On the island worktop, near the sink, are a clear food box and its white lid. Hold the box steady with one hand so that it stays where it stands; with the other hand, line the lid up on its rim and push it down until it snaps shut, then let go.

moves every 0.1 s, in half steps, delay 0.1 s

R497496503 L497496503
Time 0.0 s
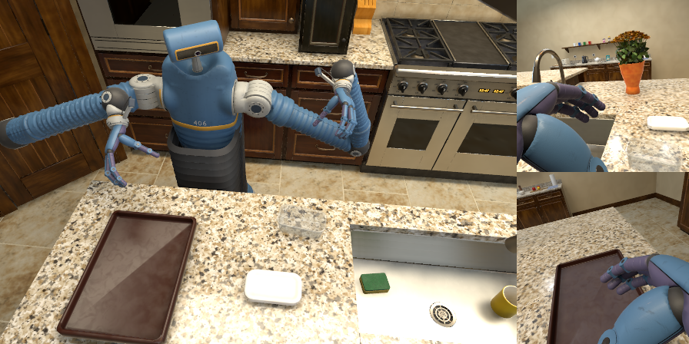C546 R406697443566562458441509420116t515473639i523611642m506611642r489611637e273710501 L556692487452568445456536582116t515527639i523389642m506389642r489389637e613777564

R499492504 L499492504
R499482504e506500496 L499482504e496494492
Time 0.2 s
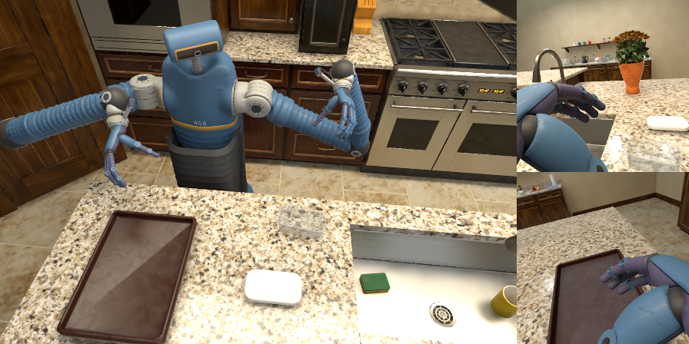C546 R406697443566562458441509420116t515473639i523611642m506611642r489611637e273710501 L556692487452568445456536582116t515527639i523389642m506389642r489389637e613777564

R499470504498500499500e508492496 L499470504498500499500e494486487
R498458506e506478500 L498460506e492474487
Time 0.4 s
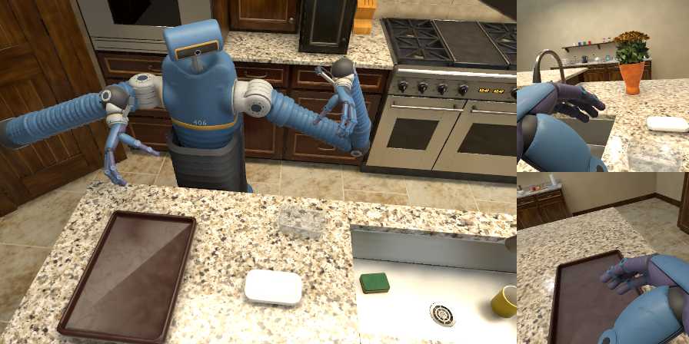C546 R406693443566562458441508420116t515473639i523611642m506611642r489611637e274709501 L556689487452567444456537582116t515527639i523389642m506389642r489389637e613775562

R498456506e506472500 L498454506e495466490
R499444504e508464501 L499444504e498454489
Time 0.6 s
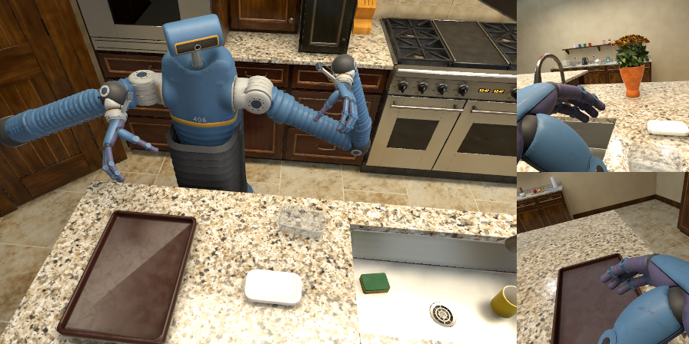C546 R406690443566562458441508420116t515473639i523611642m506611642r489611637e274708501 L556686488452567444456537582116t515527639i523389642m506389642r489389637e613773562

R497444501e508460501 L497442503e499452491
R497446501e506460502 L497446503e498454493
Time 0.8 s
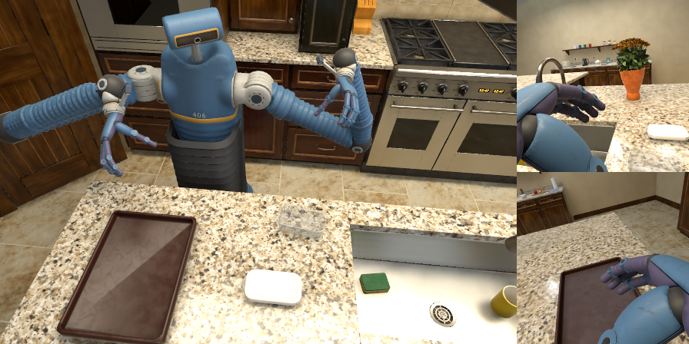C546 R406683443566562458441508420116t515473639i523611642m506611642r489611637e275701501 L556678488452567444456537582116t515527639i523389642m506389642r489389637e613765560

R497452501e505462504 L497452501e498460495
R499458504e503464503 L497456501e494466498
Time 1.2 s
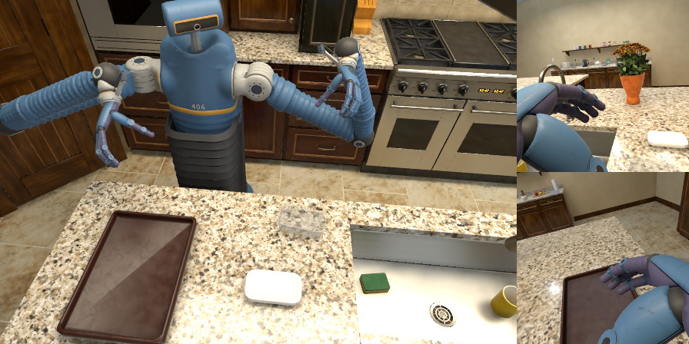C546 R406674443567562458441508420116t515473639i523611642m506611642r489611637e276693502 L556669488452567444456537582116t515527639i523389642m506389642r489389637e612756559

R497454501e503462503 L499454504e495462496
R497458501e503464503 L499456504e494464498
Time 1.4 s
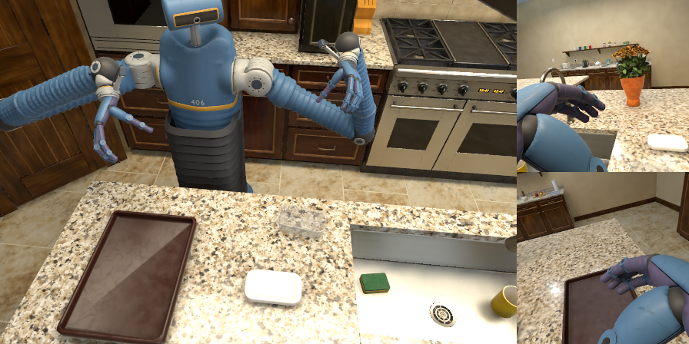C546 R406670443566562458441508420116t515473639i523611642m506611642r489611637e276691503 L556666488452567444456537582116t515527639i523389642m506389642r489389637e612754559

R497458501e504464501 L497456501e494464498
R497456501e504462501 L497454501e494464498
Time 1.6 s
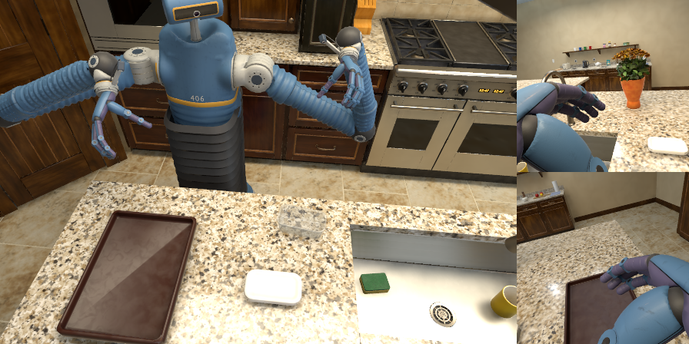C546 R406666443567562458441508420116t515473639i523611642m506611642r489611637e276687503 L556662488452568444456537582116t515527639i523389642m506389642r489389637e612750558

R497452503e504460501 L497452501e495460496
R497456503e504464501 L497456501e495464496
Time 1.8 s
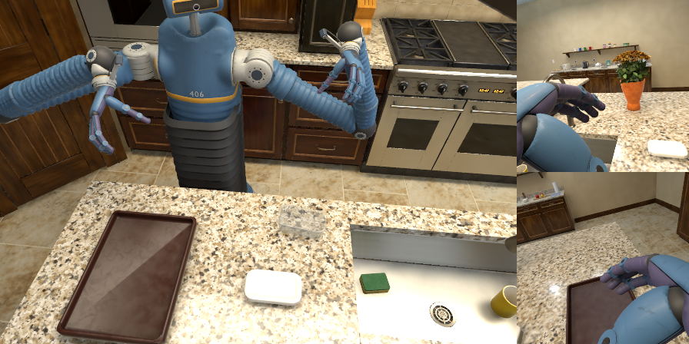C546 R406660443567562458441508420116t515473639i523611642m506611642r489611637e276680504 L556656487452568444456537582116t515527639i523389642m506389642r489389637e611743558

R497460501e504466501 L497458501e495468496
R497462501e504468501 L497460503e492468497
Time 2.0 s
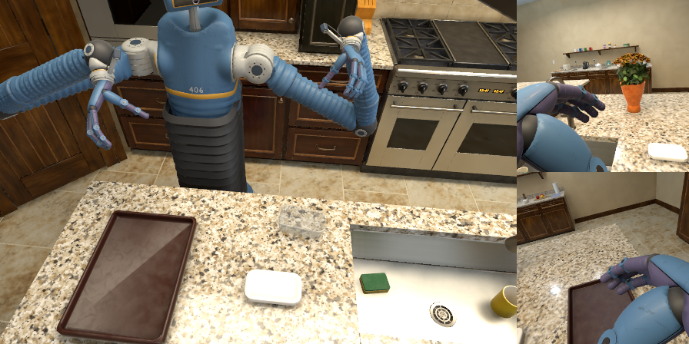C546 R406656443566562458441508420116t515473639i523611642m506611642r489611637e276677504 L556652487452568444456537582116t515527639i523389642m506389642r489389637e611739557

R497458501e504466499 L497454503e495462496
R497458503e504466499 L497456503e494464494
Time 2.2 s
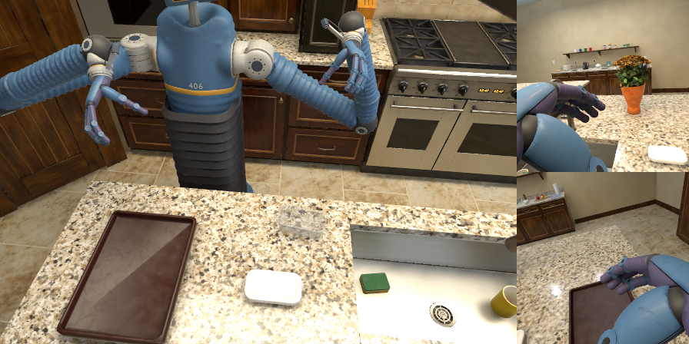C546 R406653443566562458441508420116t515473639i523611642m506611642r489611637e276675504 L556649487452568444456537582116t515527639i523389642m506389642r489389637e611737557

R497464503e504470499 L497464501e491472495
R497474501e503478499 L497474501e484484497
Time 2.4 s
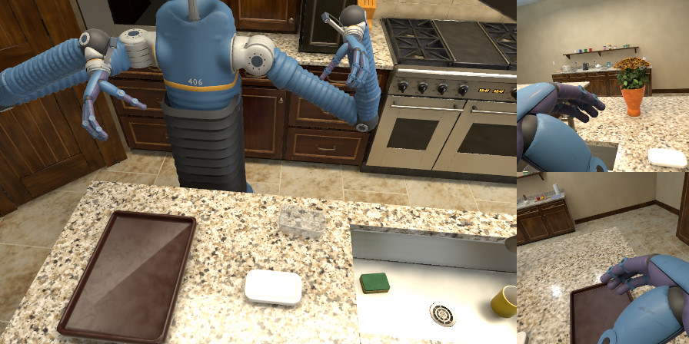C546 R406649443566562458441508420116t515473639i523611642m506611642r489611637e277671504 L556644487452568444456537582116t515527639i523389642m506389642r489389637e610733556

Re503492497 Le486494497
L497494503500500500500
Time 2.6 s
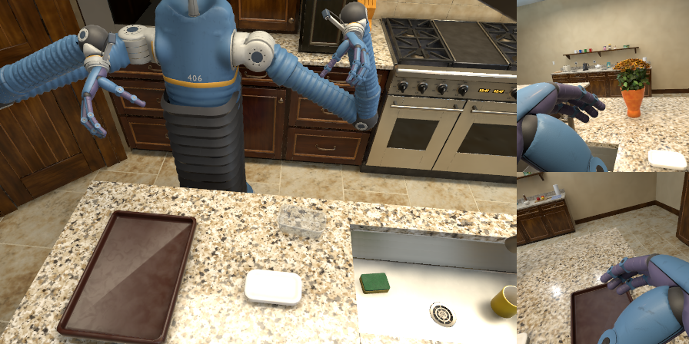C546 R406647443566562458441508420116t515473639i523611642m506611642r489611637e277668504 L556642487452568444456537582116t515527639i523389642m506389642r489389637e609731556

hold
hold
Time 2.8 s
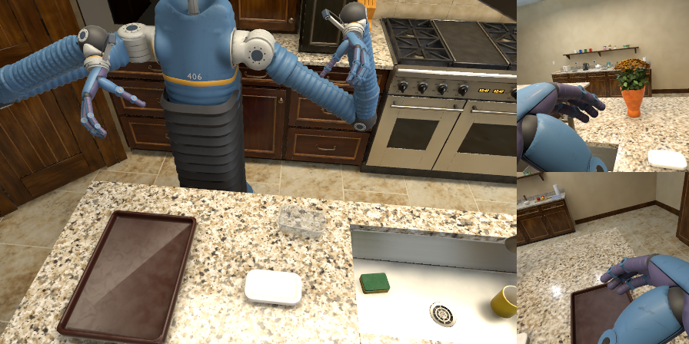C546 R406648443566562458441508420116t515473639i523611642m506611642r489611637e277668505 L556643487452568444456536582116t515527639i523389642m506389642r489388637e608731556

R499492504500500500500
L499492504
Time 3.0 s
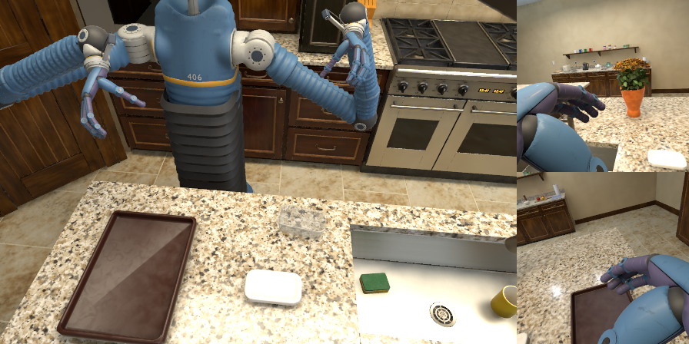C546 R406647442566562458441508420116t515473639i523611642m506611642r489611637e277669504 L556643487452568444456536582116t515527639i523389642m506389642r489388637e608731556

hold
Rr500496501
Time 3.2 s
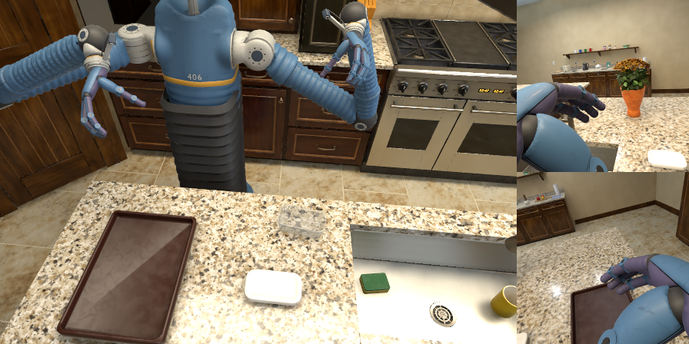C546 R406647443566562458441509420116t515473639i523611642m506611642r489611637e277668504 L556642487452568444456536582116t515527639i523389642m506389642r489388637e609731556

Rr499472498
R497496503i501500500r500431474
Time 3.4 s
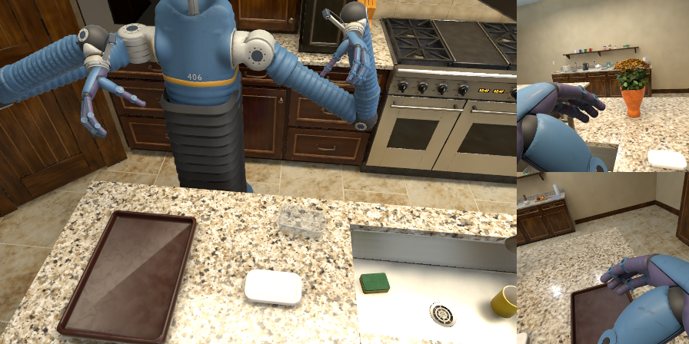C546 R406647443566562458441509420116t515473639i523611642m506611642r489608638e277668504 L556642487452568444456536582116t515527639i523389642m506389642r489388637e609731556

Rr501430445
Rr503458440
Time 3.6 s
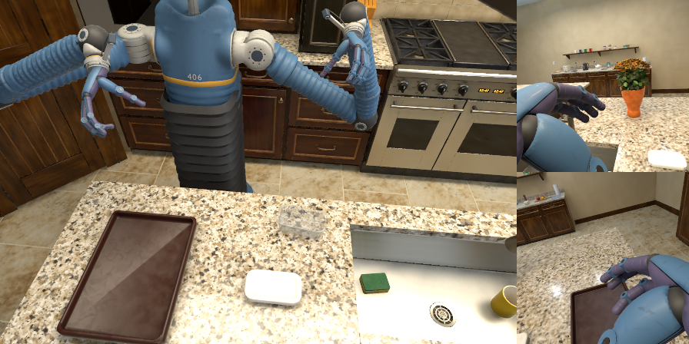C546 R406647443566562458441509420116t515473639i524611642m506611642r489555622e277668504 L556642487452568444456536582116t515527639i523389642m506389642r489388637e609731556

Rr502490463
hold
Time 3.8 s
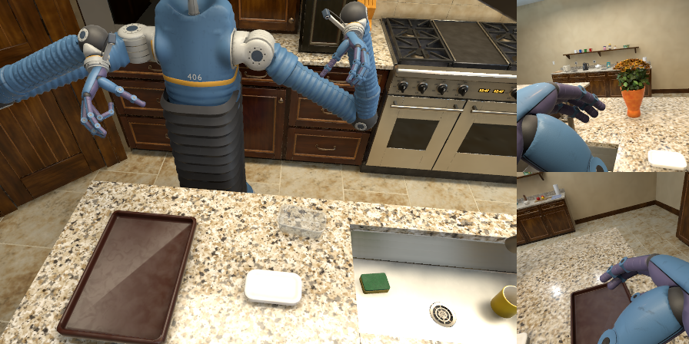C546 R406647443566562458441509420116t515473639i524611642m506611642r491531578e277668504 L556642487452568444456536582116t515527639i523389642m506389642r489388637e609731556

Rr500500496
hold
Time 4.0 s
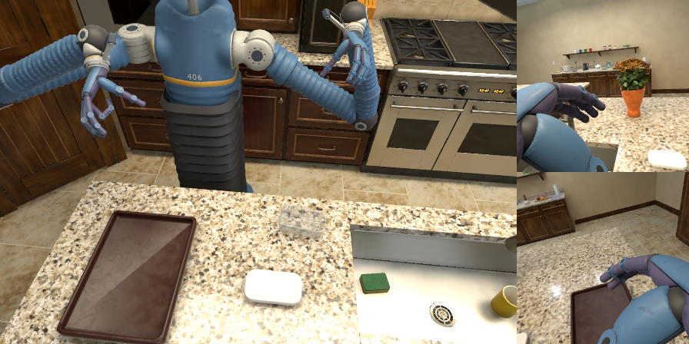C546 R406647443566562458441508420116t515473639i524611642m506611642r491532572e277668504 L556642487452568444456536582116t515527639i523389642m506389642r489388637e609731556

L497498497503504499500
L495504485505510498500
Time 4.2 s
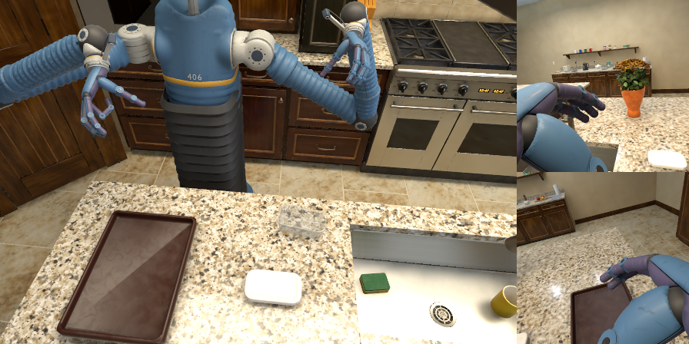C546 R406647443566562458441508420116t515473639i524611642m506611642r491531571e277668504 L556642487451568445457536583116t515527639i523389642m506389642r489388637e609731556

L491512471510520497500
L486522455512530496500
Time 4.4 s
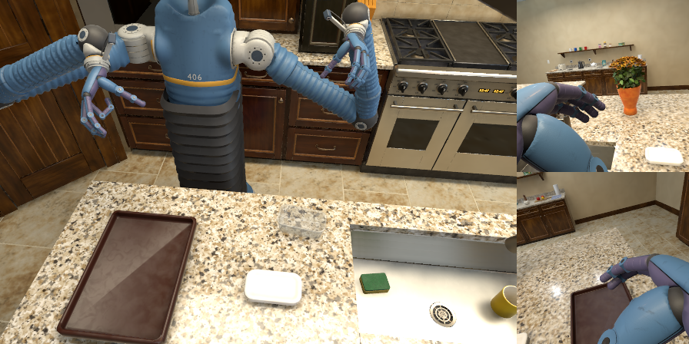C546 R406647443566562458441508420116t515473639i524611642m506611642r491531571e277668504 L555644485450570449461535585116t515527639i523389642m506389642r489388637e609730556

L485532440514538496500
L483542428516544497500
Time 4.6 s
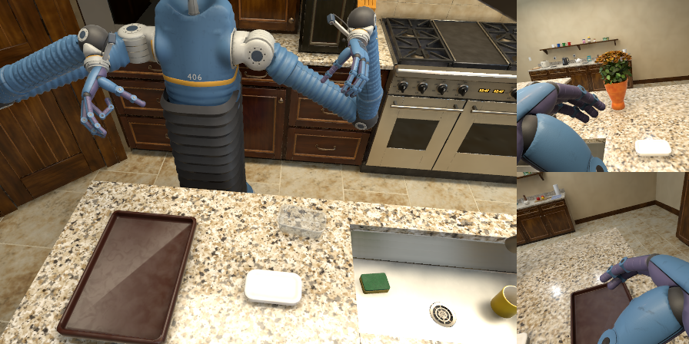C546 R406647443566562458441508420116t515473639i524611642m506611642r491531571e277668504 L553648478444574462476529592116t515527639i523389642m506389642r489388637e609730555

L482552419516550502500e504492499
L481564410517552506500e506490502
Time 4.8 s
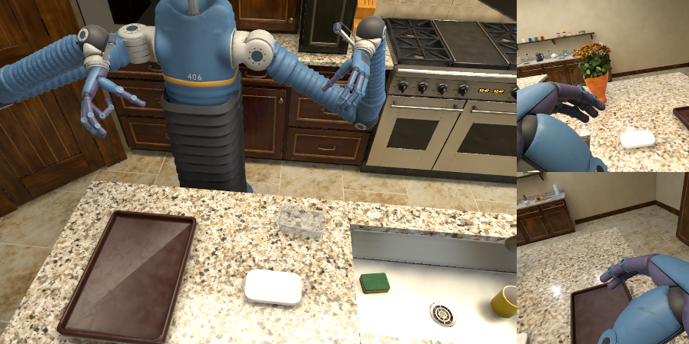C546 R406647443566562458441508420116t515473639i524611642m506611642r491531571e277668504 L552652473440575473488525596116t515527639i523389642m506389642r489388637e609729555

L485580405515552512500e505492504
L488592402513548517500e504494501
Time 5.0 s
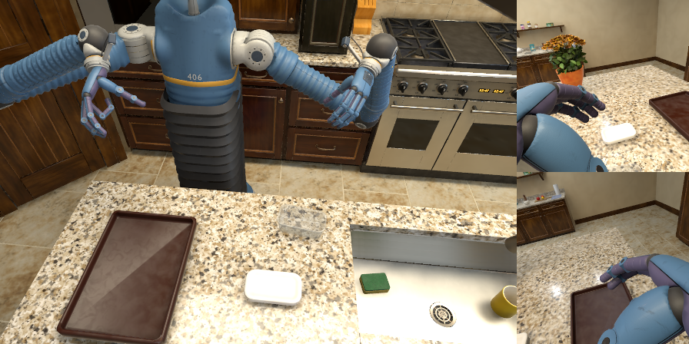C546 R406647443566562458441508420116t515473639i524611642m506611642r491531571e277668504 L550659464434575490506519598116t515527639i523389642m506389642r489388637e610728555

L493606400511542523500e504496501
L501618401510532527500e505494504
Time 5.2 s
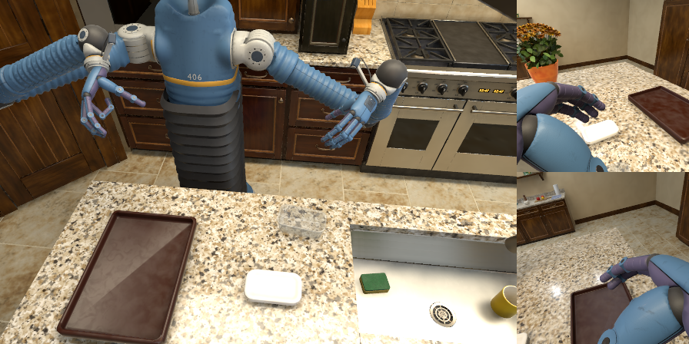C546 R406647443566562458441508420116t515473639i524611642m506611642r491531571e277668504 L549672451428568509525514596116t515527639i523389642m506389642r489388637e611726555

L509630403506522530500e504494506
L516640412505514529500e504496508
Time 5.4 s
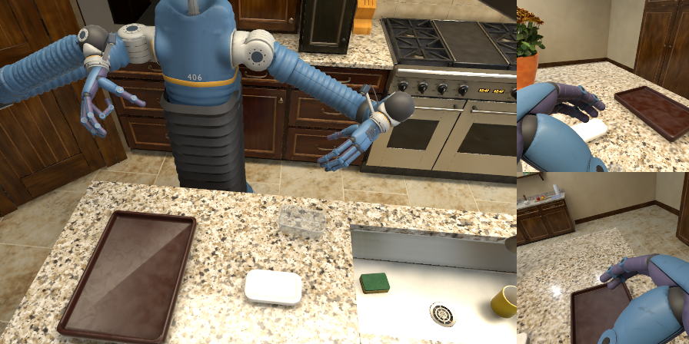C546 R406647443566562458441508420116t515473639i524611642m506611642r491531571e277668504 L549682444424562516532514594116t515527639i523389642m506389642r489388637e612725555

L523642423506506525500e503494503
L530642434505498521500e503494503
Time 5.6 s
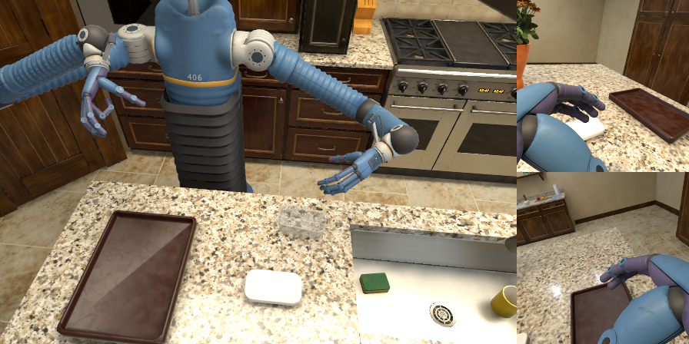C546 R406647443566562458441508420116t515473639i524611642m506611642r491531571e277668504 L551697435418554521535516592116t515527639i523389642m506389642r489388637e612725556

L532636446505492517500e502496505
L533624461504488514500e502498505
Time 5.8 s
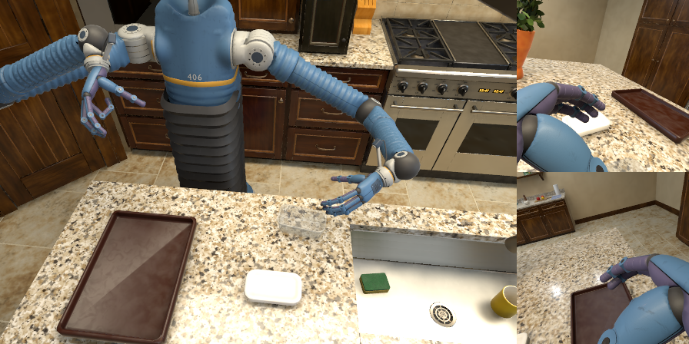C546 R406647443566562458441508420116t515473639i524611642m506611642r491531571e277668505 L554711428414547522533516593116t515527639i523389642m506389642r489388637e612724556

L531604473503488510500e503496503
L526582481502490505500e504494501
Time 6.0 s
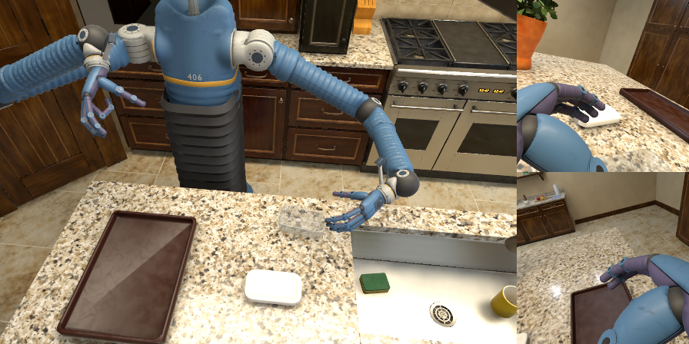C546 R406647443566562458441508420116t515473639i524611642m506611642r491531571e277668505 L559726423411541518527516595116t515527639i523389642m506389642r489388637e613723557

L519554490e501496498
L510526497500496500500e499500497
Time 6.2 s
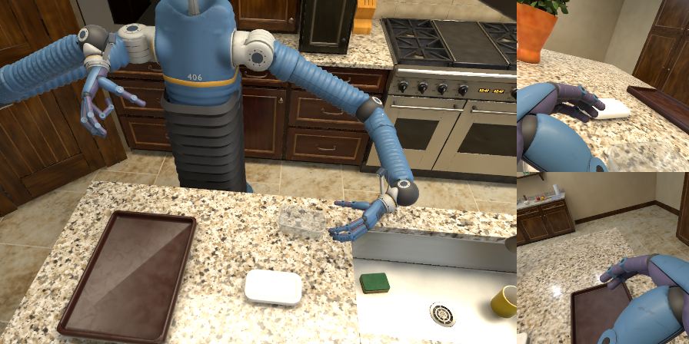C546 R406647443566562458441508420116t515473639i524611642m506611642r491531571e277668505 L561733422410540516525516596116t515527639i523389642m506389642r489388637e613723557

Le499502497
L499498504
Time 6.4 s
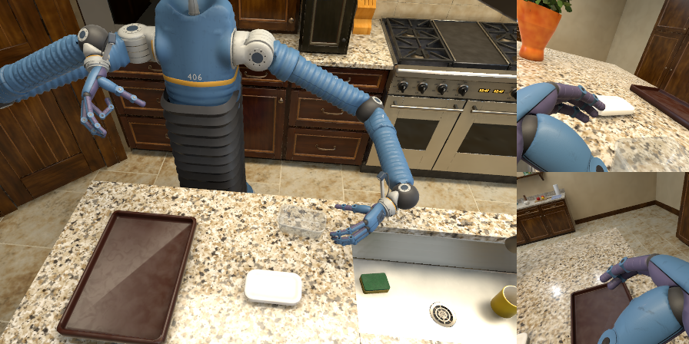C546 R406647443566562458441508420116t515473639i524611642m506611642r491531571e277668505 L561734422410540516524516596116t515527639i523389642m506389642r489388637e613723557

hold
hold
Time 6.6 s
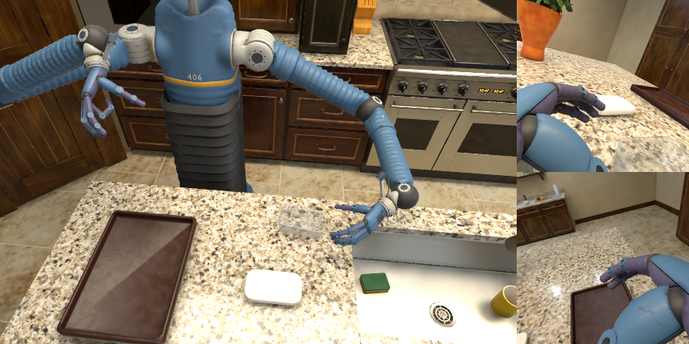C546 R406647443566562458441508420116t515473639i524611642m506611642r491531571e277668505 L561734422410540516524516596116t515527639i523389642m506389642r489388637e613723558

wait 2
L497494503
L496492505
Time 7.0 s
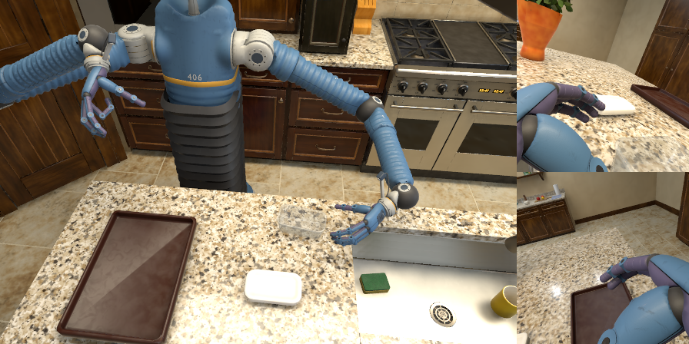C546 R406647443566562458441508420116t515473639i524611642m506611642r491531571e277668505 L561734422410540516524516596116t515527639i523389642m506389642r489388637e613723558

L496492505
L497492503
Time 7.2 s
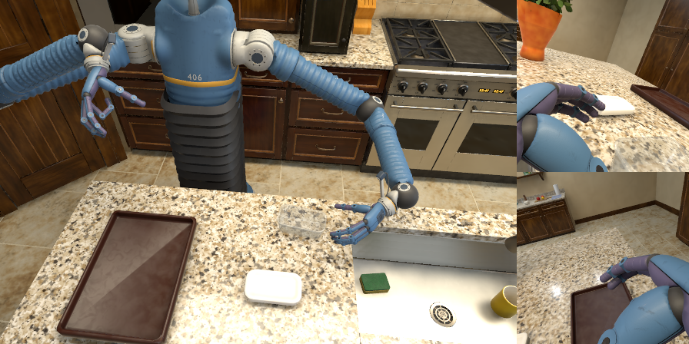C546 R406647443566562458441508420116t515473639i524611642m506611642r491531571e277668505 L561734422410540516524516596116t515527639i523389642m506389642r489388637e613722558

hold
hold
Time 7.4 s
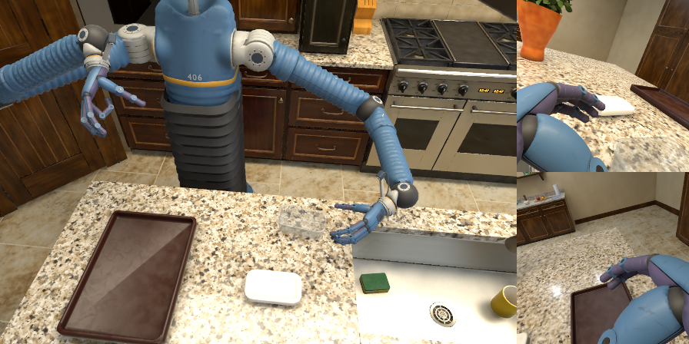C546 R406647443566562458441508420116t515473639i524611642m506611642r491531571e277668505 L561734422410540516524516596116t515527639i523389642m506389642r489388637e614722558

hold
R516512491501498503500
R537530475501494504500
